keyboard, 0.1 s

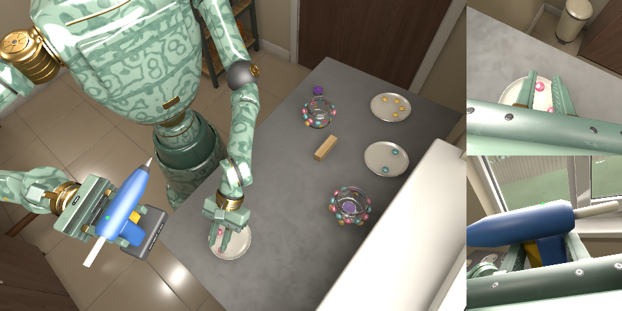R -256 467 165, 92 0 -38, -38 -1 -92, 51. L -163 765 204, -34 71 -62, -88 0 48, 24. Base. Camera 1625, -13 84 52, 99 16 0

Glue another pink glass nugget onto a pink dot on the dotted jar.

R> x2 L> f9 s1
